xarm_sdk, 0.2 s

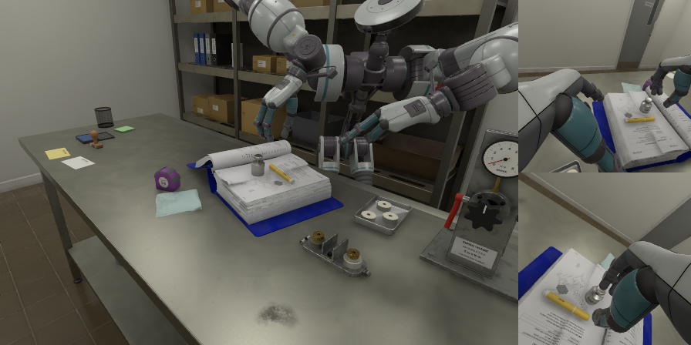R 556 -413 199, -7 -4 -100, 55 -83 0, 37, tips 22 29 154, 30 87 154, 6 86 155. L 687 -193 227, -52 -43 -73, -59 80 -5, 84, tips 22 14 152, 30 -130 154, 8 -50 80. Camera 1465 -462 477, -91 0 -41, -1 100 1
right.set_servo_cartesian([555.9, -413.2, 199.1, 179.9, 4.5, 33.5])
right.set_gripper_position(262)
right.move_thumb(21.7, 29.4, 153.6)
right.move_index(30.2, 86.7, 154.5)
right.move_middle(6.1, 86.3, 154.7)
left.set_servo_cartesian([686.6, -192.5, 226.7, -176.0, -42.6, -146.3])
left.set_gripper_position(598)
left.move_thumb(21.6, 14.2, 151.7)
left.move_index(30.0, -129.7, 153.6)
left.move_middle(7.6, -50.0, 79.9)

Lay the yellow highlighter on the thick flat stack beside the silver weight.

right.set_servo_cartesian([576.4, -400.1, 172.8, 180.0, 4.4, 31.7])
right.set_gripper_position(260)
right.move_thumb(21.8, 29.4, 153.7)
right.move_index(30.2, 86.8, 154.4)
right.move_middle(6.1, 86.2, 154.8)
left.set_servo_cartesian([687.0, -193.8, 226.1, -176.1, -42.7, -146.3])
left.set_gripper_position(595)
left.move_thumb(21.6, 13.5, 151.9)
left.move_index(29.9, -129.7, 153.6)
left.move_middle(7.7, -50.1, 79.8)
